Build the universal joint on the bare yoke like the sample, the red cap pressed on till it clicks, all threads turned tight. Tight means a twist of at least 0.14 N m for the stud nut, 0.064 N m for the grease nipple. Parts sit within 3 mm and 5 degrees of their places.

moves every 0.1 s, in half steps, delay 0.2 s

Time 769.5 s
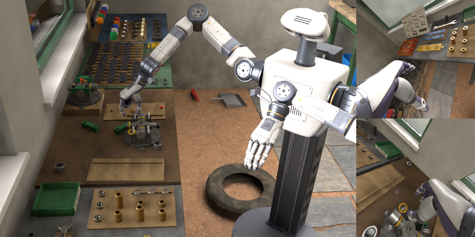C532 R444726628505599490406501467031t515515624i515578626m506543574r490540566l478539559e519639689 L562695508500600500566500575096t515512623i521394624m504394625r487393622l472396602e645660477

R498518500485448491500
R496516498485448489500
R496516498487448487500
R496516498487446485500
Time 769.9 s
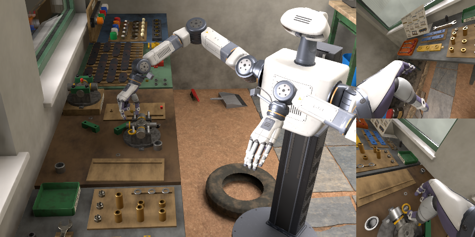C532 R444730628516597481422501437031t515515624i515578626m506543574r490540566l478539559e518658697 L562695508500600500566500575096t515512623i521394624m504394625r487393622l472396602e645660477

R494518498489446483500
R494520498491446481500
R496522498493452483500
R498524500495460486500
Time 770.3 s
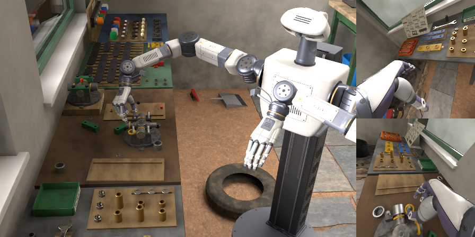C532 R444733628534592482452500412031t515515624i515578626m506543574r490540566l478539559e509672690 L562695508500600500566500575096t515512623i521394624m504394625r487393622l472396602e645660477

R500524500497470488500
R502520500
R502516500500494498500
hold
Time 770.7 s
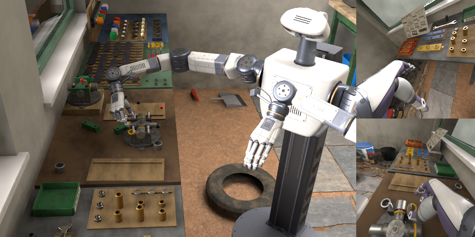C532 R443738627548587490480499402031t515515624i515578626m506543574r490540566l478539559e499685676 L562695508500600500566500575096t515512623i521394624m504394625r487393622l472396602e644660477

hold
hold
hold
hold
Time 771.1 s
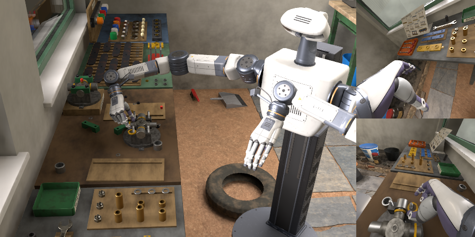C532 R444740627549587491483500401031t515515624i515578626m506543574r490540566l478539559e498686674 L562695508500600500566500575096t515512623i521394624m504394625r487393622l472396602e644660477

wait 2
R500512500
R500524500
R500532500
R498536502502502500500
R500534500
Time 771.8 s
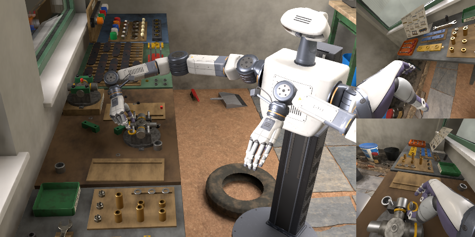C532 R444742627549587491483500401031t515515624i515578626m506543574r490540566l478539559e498687673 L562695508500600500566500575096t515512623i521394624m504394625r487393622l472396602e644660477

R500530500
R500520500
R500514500
hold
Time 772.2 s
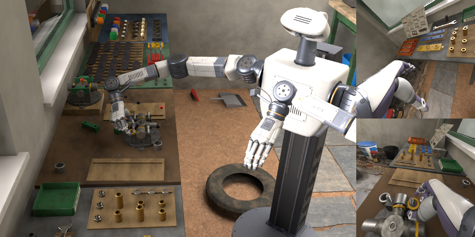C532 R444749628549587492482500402031t515515624i515578626m506543574r490540566l478539559e498690672 L562695508500600500566500575096t515512623i521394624m504394625r487393622l472396602e644660477

hold
hold
Rt500505500i500494500
hold
Rt500505500i500494500
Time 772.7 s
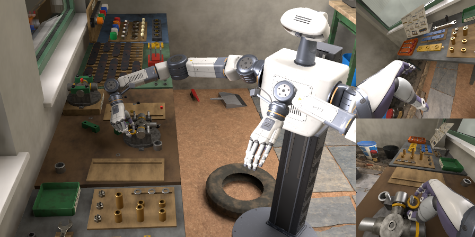C532 R444751628549587492482500402031t515515624i515578626m506543574r490540566l478539559e498691671 L562695508500600500566500575096t515512623i521394624m504394625r487393622l472396602e644660477

Rt500504500i500494500
Rt500504500i500494500
Rt500499500i500497499
Rt500505499i501494498m500500499
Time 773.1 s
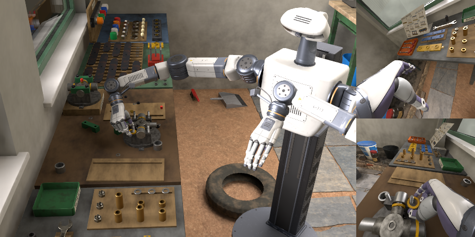C532 R444751628549587492482500402022t515521624i515571626m506543574r490540566l478539559e498691671 L562695508500600500566500575096t515512623i521394624m504394625r487393622l472396602e644660477

Rt500511498i501490497m500500497r500500497l501500497
Rt501514497i501488497
Rm500500497r500500497
Rt501513497m500500497r500500497l501500498
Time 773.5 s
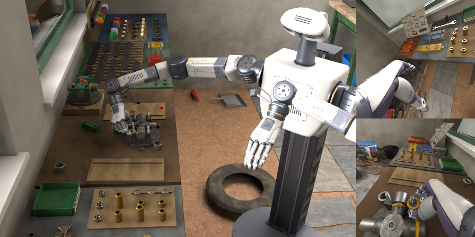C532 R444751628549587492482500402021t515521624i515568625m506543573r490540565l479539559e498691671 L562695508500600500566500575096t515512623i521394624m504394625r487393622l472396602e644660477

Rm500500497l501500498
Rm500500497r500500497l500500498
Rm500500497r500500497l500500498
hold
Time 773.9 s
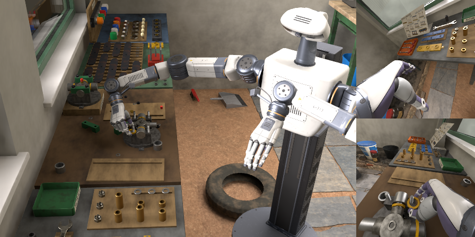C532 R444751628549587492482500402020t515522624i515569625m507543568r490540561l480539555e498691671 L562695508500600500566500575096t515512623i521394624m504394625r487393622l472396602e644660477

R500498500i502488497m500500497r500501498l500501498
R500496500
R502488502
R504478500m500501498r499501499l500501499
R504464500500498500500
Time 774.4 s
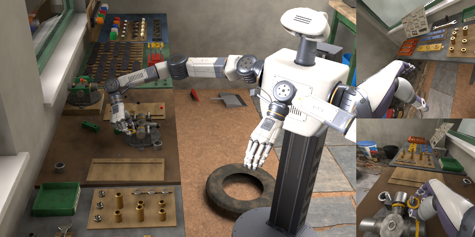C532 R444750628549587492482500402020t515522624i515569625m507544564r491541558l479540552e498690671 L562695508500600500566500575096t515512623i521394624m504394625r487393622l472396602e644660477

R502452500502498502500
R504446500505496508500m500501500r500501499l500501499
R512450503511490519500
R525462508516486527500
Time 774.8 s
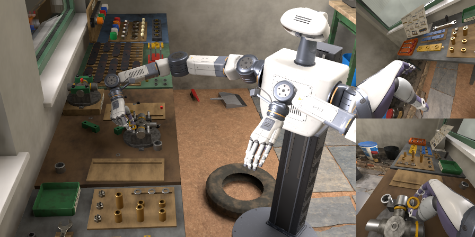C532 R444743628548587493483501401020t515522624i515569625m507545563r490542557l478541552e499687674 L562695508500600500566500575096t515512623i521394624m504394625r487393622l472396602e644660477

R539478515519484534500
R551490520519480540500
R557496520519480542500
R559500521519480540500e558438555
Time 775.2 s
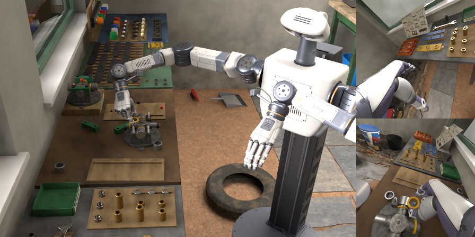C532 R448736630531595506491510401020t515522624i515569625m507545563r490542556l478542551e505677685 L562695508500600500566500575096t515512623i521394624m504394625r487393622l472396602e644660477

R559500521517480539500e560444549
R558500523515480541500
R560502523515480541500
R560502523515480541500
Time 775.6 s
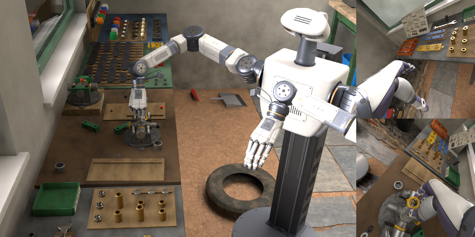C532 R459735635499597523501523403020t515522624i515569625m507545563r490542556l478542551e517663697 L562695508500600500566500575096t515512623i521394624m504394625r487393622l472396602e644660477

R560502525515480543500
R554506522513480541500
R549514520511480541500
R537524515509482539500e541490517
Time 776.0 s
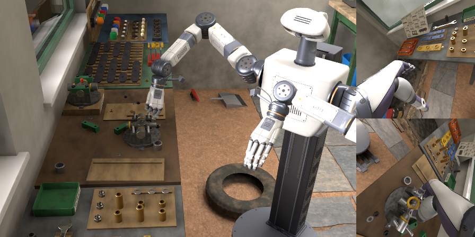C532 R470735641465588531506535407020t515522624i515569625m507545563r490542556l478542551e531650703 L562695508500600500566500575096t515512623i521394624m504394625r487393622l472396602e644660477

R523534510507482539500e532538529
R512542505507482539500e523568534
R506550504507482539500
R502552502507482541500
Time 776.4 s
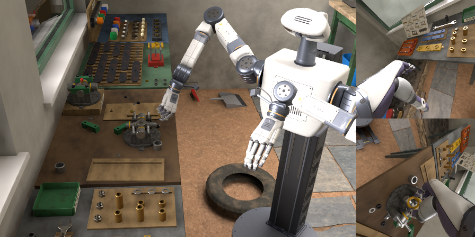C532 R478739644438572530507543410020t515522624i515569625m507545563r490542556l478542551e541647707 L562695508500600500566500575096t515512623i521394624m504394625r487393622l472396602e644660477

R498548498505484537500
R492538497504486528500
R488524501503492518500
R488512501501496508500
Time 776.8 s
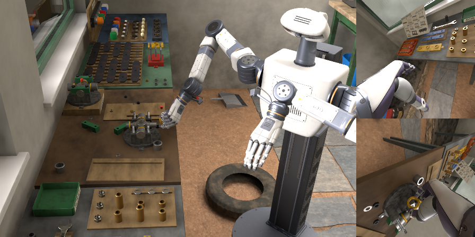C532 R478749644417550524505549413020t515522624i515569625m507545563r490542556l478542551e545665713 L562695508500600500566500575096t515512623i521394624m504394625r487393622l472396602e644660477

R492504501
hold
hold
hold
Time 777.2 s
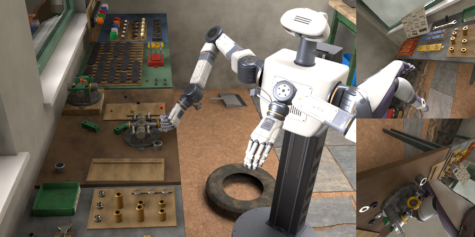C532 R475752644412543521504550413020t515522624i515569625m507545563r490542556l478542551e545671714 L562695508500600500566500575096t515512623i521394624m504394625r487393622l472396602e644660477

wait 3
R498500498500500502500
R496500498
hold
hold
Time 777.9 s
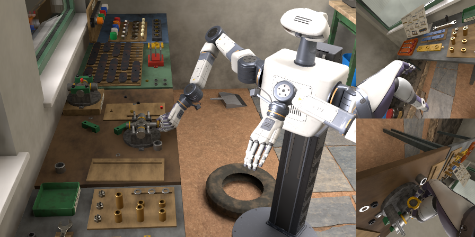C532 R475752644412543521504550414020t515522624i515569625m507545563r490542556l478542551e545671714 L562695508500600500566500575096t515512623i521394624m504394625r487393622l472396602e644660477

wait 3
R498500498
R496502498
R494502500
R494500500
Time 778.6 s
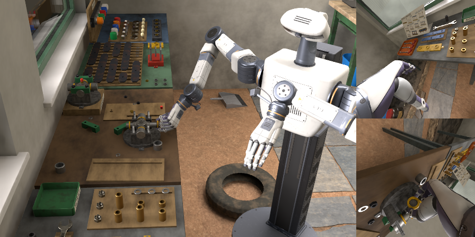C532 R474752644412542521504550413020t515522624i515569625m507545563r490542556l478542551e545672714 L562695508500600500566500575096t515512623i521394624m504394625r487393622l472396602e644660477

hold
hold
hold
R492500499
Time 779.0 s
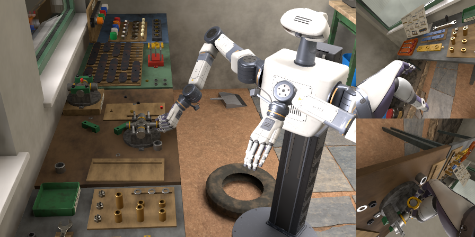C532 R473752643412542521504550413020t515522624i515569625m507545563r490542556l478542551e544672714 L562695508500600500566500575096t515512623i521394624m504394625r487393622l472396602e644660477

R484500499
R480500498
R482498499500500502500
R488498499
hold
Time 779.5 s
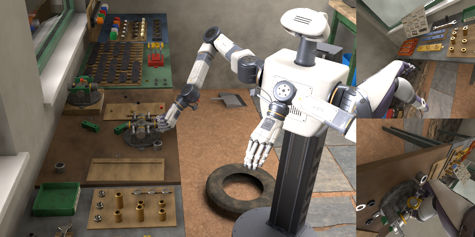C532 R471752643412542521504550413020t515522624i515568625m507545563r490542556l478542551e542672713 L562695508500600500566500575096t515512623i521394624m504394625r487393622l472396602e644660477

hold
hold
Rt500506499i501494499
Rt500500501i500499500
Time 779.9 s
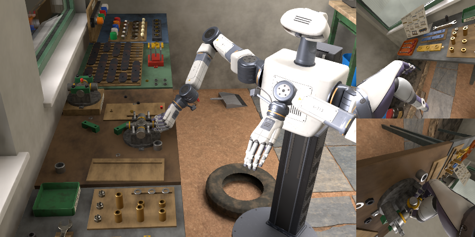C532 R469752643411542521503550413020t515522624i515569625m507545563r490542556l478542551e541672713 L562695508500600500566500575096t515512623i521394624m504394625r487393622l472396602e644660477

Rt500498500i500502500
Rt500496500i500504500
Ri500504500
Rt500498500i500505500m500499502r500499502l500499501
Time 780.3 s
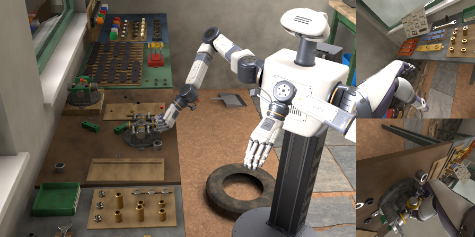C532 R469752643411542521503550413023t515520625i515570625m507545563r490542556l478542551e542672713 L562695508500600500566500575096t515512623i521394624m504394625r487393622l472396602e644660477

Rm500499505r500497503
Rm500500506r500499506l501498505
Ri500501500m500500506r500500504l501499503
Rm500500505r500500503l501499505
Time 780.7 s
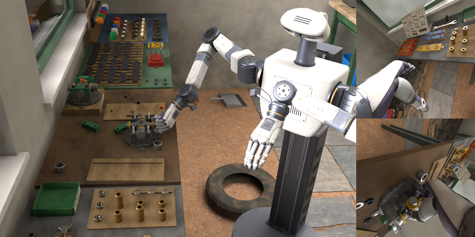C532 R469752643411542521503550413028t515517624i515575625m507544565r490541558l478541552e542672713 L562695508500600500566500575096t515512623i521394624m504394625r487393622l472396602e644660477

Rm500499505r500500502l500499504
Rr500500502l500499504
Rr500500502l500500502
R504498498r500500502
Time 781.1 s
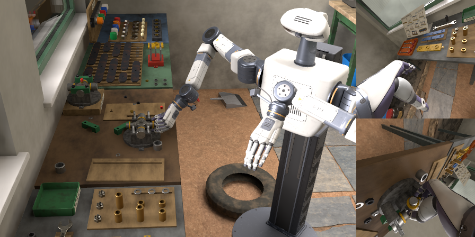C532 R469752643411542521503550413029t515517624i515576625m507544573r490540563l479539557e542672713 L562695508500600500566500575096t515512623i521394624m504394625r487393622l472396602e644660477

R514494497r500500502
R522484496
R529468494
R525448494
